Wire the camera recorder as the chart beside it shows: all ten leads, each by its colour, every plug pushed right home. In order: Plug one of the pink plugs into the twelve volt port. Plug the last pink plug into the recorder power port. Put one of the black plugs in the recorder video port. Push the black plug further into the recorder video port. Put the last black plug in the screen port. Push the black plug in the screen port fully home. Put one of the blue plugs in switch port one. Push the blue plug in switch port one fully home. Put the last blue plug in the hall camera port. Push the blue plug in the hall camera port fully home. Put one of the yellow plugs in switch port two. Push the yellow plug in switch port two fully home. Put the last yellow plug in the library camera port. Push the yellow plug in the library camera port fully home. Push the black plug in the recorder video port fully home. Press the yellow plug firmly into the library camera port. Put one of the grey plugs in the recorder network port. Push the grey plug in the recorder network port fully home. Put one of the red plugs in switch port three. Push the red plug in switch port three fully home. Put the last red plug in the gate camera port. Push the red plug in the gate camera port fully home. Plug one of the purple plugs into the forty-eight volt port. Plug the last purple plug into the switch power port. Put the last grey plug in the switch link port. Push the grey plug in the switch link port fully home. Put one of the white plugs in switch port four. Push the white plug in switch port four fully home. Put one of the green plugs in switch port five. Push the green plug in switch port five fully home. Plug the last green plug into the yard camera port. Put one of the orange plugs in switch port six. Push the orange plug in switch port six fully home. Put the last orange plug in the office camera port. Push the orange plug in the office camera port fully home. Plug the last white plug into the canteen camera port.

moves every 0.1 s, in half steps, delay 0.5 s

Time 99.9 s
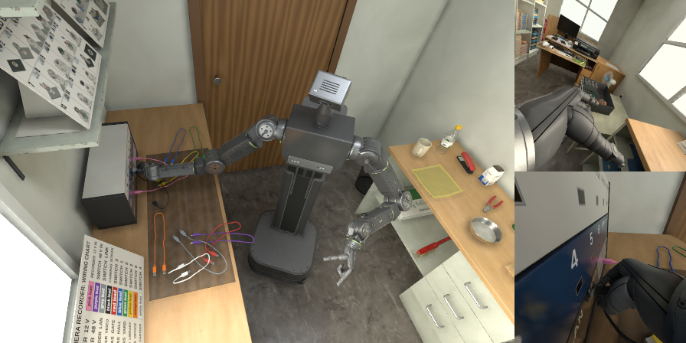C550 R366806497435576496490496599001t504535601i513559607m505538553r492536546l481535542e470760483 L593771360414537466459489591061t513511603i513412604m505463562r492466556l482468550e680764442

Rt505488503i501503499m500499504r500499503l501498502
Rt507488503i500500499m500498506r500499506l500499503
Rt507492502i500497499m500499506r500499505l501499505
Rt505496501i500496500m500500505r500499502l501499504
R506492500t505496501i500497500r500500502l500500503
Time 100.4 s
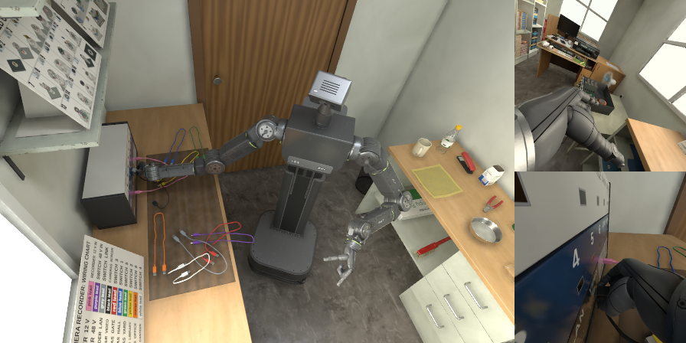C550 R365806497434575496490496599005t502533601i512563607m505538553r492536546l481535542e470760483 L593771360414537466459489591061t513511603i513412604m505463562r492466556l482468550e680764442

R510486501t506496501m500500502r500500502
R523474502t507496501l500500502
R534462504t506496501i500497499r500500502
R553448507t505497501
R566436511t499500500i500499500
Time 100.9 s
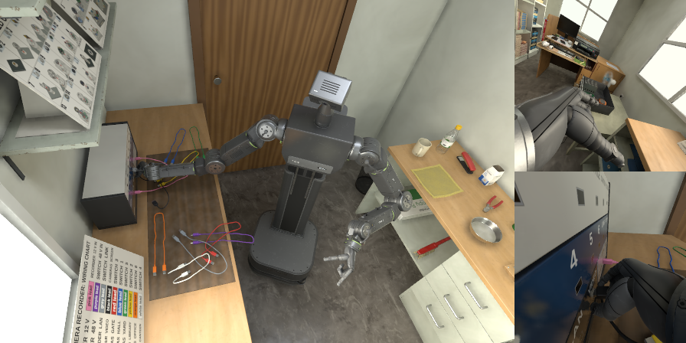C550 R366806497434575496490496599016t508521604i512562606m505537561r492534552l482533548e471760483 L593771360414537466459489591061t513511603i513412604m505463562r492466556l482468550e680764442

R574432513t497502500
R574432513
R561446510
R546460509
R527476506
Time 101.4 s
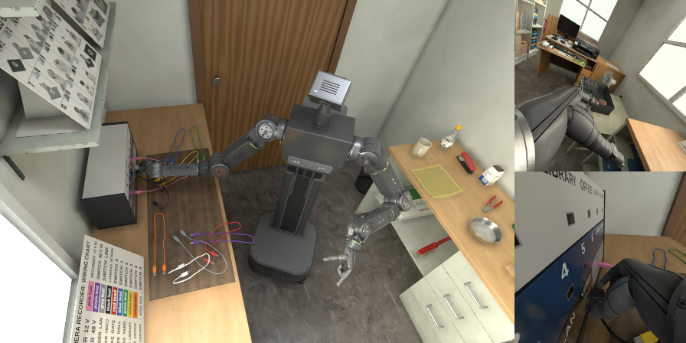C550 R370801497434575496490496599019t515516605i513560605m505536562r492534555l482533550e477766482 L593771360414537466459489591061t513511603i513412604m505463562r492466556l482468550e680764442

hold
hold
hold
hold
hold
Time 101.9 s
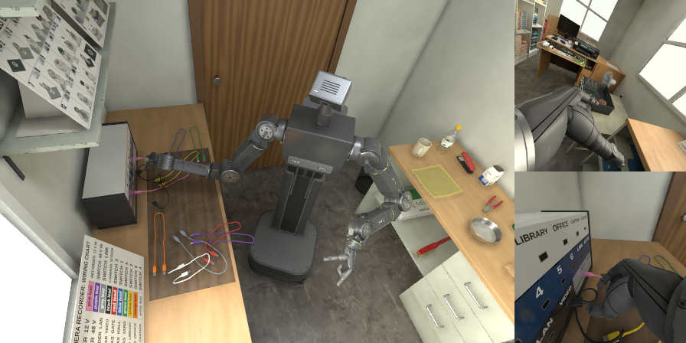C550 R383789499434575496490496599018t513518605i513560605m505536562r492534555l482533550e489775482 L593771360414537466459489591061t513511603i513412604m505463562r492466556l482468550e680764442

hold
R496506504500498500500t500506500i500495500
R492516509500496500500
R484530512499492499500t500502500i500499500
R477544517496488499500t501506499i501494499l500500499
R470556521496486499500t500501500i500498500l501500500
R466564523494484497500t500505499i500495499
R466564520497484497500t499499500i499501500
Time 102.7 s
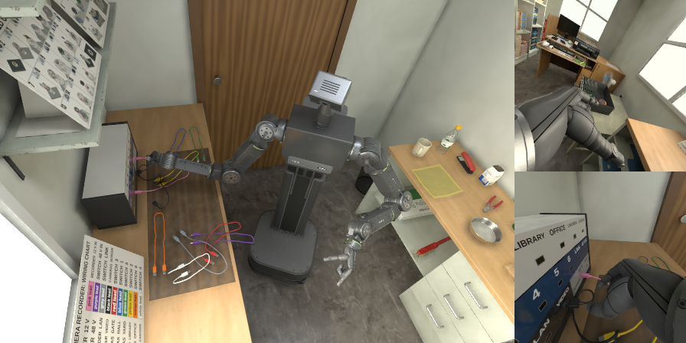C550 R384789500434575496489496599012t513522605i513557605m505536562r492534555l482533550e489775482 L593771360414537466459489591061t513511603i513412604m505463562r492466556l482468550e680764442

R468558517497486497500
R472548513499490499500t500498500
R478536507
R483524501
R490516499
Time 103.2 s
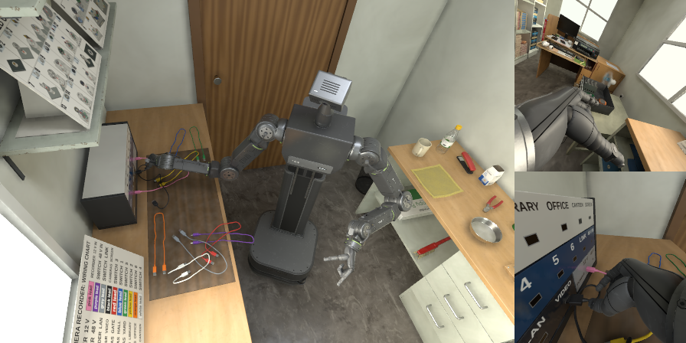C550 R377800503436576488480499598006t513526604i513553605m505536562r492534555l483533550e486774487 L593771360414537466459489591061t513511603i513412604m505463562r492466556l482468550e680764442

hold
R499502501
hold
Rt500502500i500498500
Rt500504500i500496500
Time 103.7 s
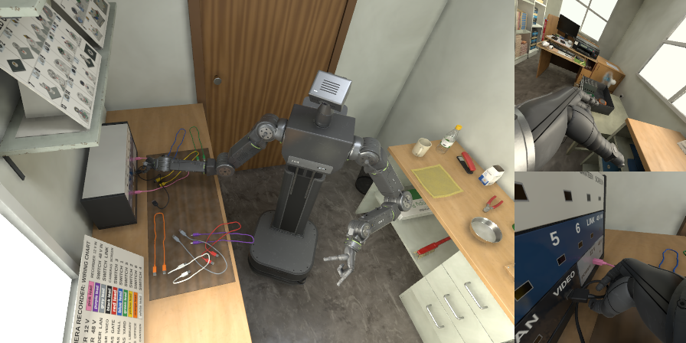C550 R373807504437577485476499597008t513525604i513554605m505536562r492534555l483533550e482771489 L593771360414537466459489591061t513511603i513412604m505463562r492466556l482468550e680764442

Rt500504500
Rt500504500i500496500
Rt500504500i500496500
Rt500504500i500496500
Rt501504500i501495500
Rt501505500i501495500
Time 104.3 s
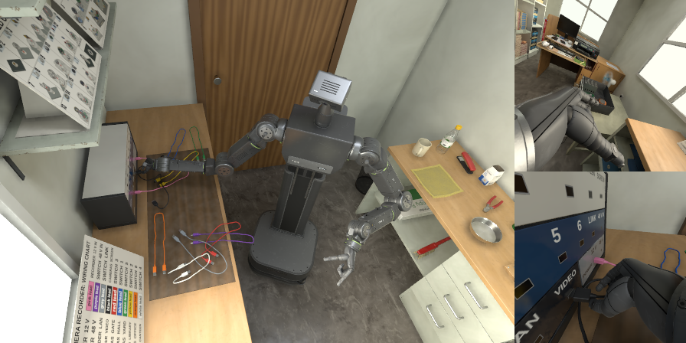C550 R372808504437577485476499597005t512527604i513552605m505536562r492534555l483533550e481771489 L593771360414537466459489591061t513511603i513412604m505463562r492466556l482468550e680764442

Rt501505500i501495500
Rt500506500i500495499
Rt501507499i501494498
Rt501508499i501493498
Rt501507498i501493498
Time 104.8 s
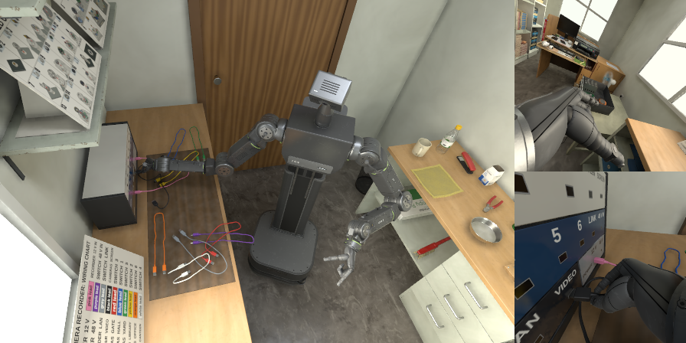C550 R372808504437577485476499597000t512531605i514546606m505536562r492534555l483533550e481771489 L593771360414537466459489591061t513511603i513412604m505463562r492466556l482468550e680764442

Rt501512496i501489496m500500498r500500498l500500498
R500498500t501510496i502490496m500500497
R504496496r500500498l500500498
R507492490m500500497r500500498l500500498
R509488484t501509497i501490497r500500498
